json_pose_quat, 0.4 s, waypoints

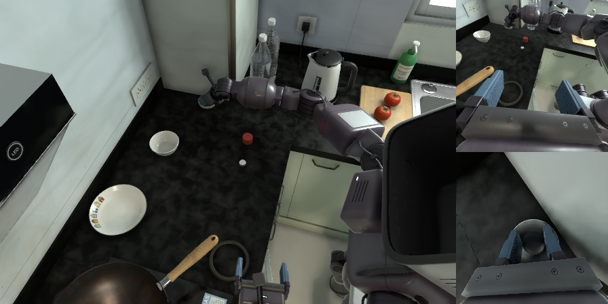R 965 -559 35, 61 -28 -74, -41 -91 0, 40. L 549 182 263, 20 -93 -30, -98 -19 -7, 94. Camera 538 435 1050, 19 -57 -80, -96 -29 -2
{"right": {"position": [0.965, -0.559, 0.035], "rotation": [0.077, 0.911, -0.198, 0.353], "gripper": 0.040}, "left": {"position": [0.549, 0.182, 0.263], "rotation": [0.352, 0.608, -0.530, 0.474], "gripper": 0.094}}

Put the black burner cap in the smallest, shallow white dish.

{"right": {"position": [0.965, -0.559, 0.036], "gripper": 0.055}}
